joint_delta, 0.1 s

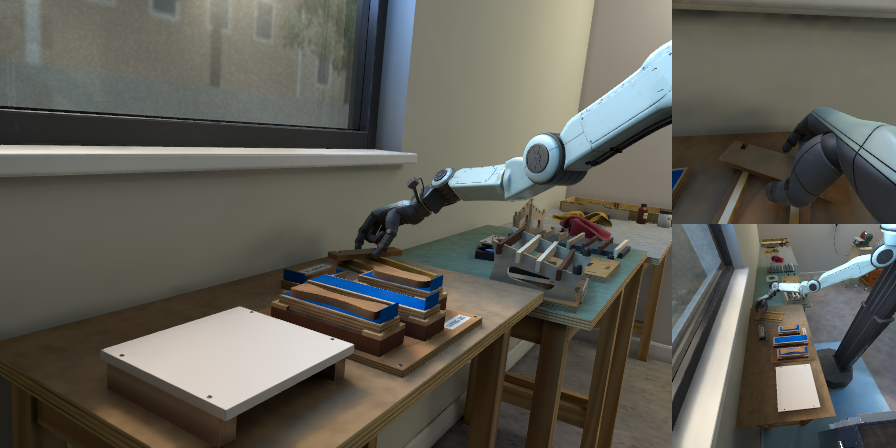R joints 34 49 31 42 -51 -16, 801 -295 -9, 23 49 -84, 90 -43 0, 36, tips 20 19 149, 20 94 150, 8 53 90, -13 48 80. Torso joints 822. Base. Camera 162 986 304, 49 -85 -18, -86 -51 8

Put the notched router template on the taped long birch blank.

R500498505497499503501t500501500i500499500m500500500r500500500 B500500500
